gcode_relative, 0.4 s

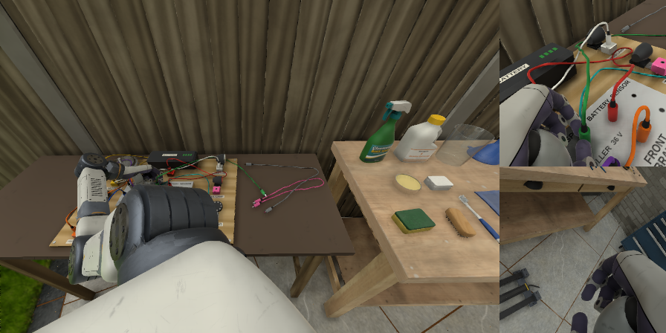R 392 -473 1091, 0 0 -100, 100 0 0, 6, tips 18 32 106, 18 62 108, 7 44 74, -10 40 66, -22 39 59. L 41 688 861, 28 -38 -88, -85 -52 -4, 0, tips 19 -38 105, 18 -60 109, 7 -45 63, -10 -43 56, -22 -42 51. Base. Head 58 43. Camera 93 67 1448, 38 62 -69, 85 -52 0

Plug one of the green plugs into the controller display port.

T1 G91 G1 X0.0 Y0.0 Z0.0 A0.0 B0.0 C0.0 S6.7
T2 G91 G1 X-1.5 Y0.2 Z0.7 A-1.1 B-4.2 C0.2 S0.0
T2 M100 (thumb) 0.1 0.0 1.4
T2 M100 (middle) 0.0 0.0 -1.2
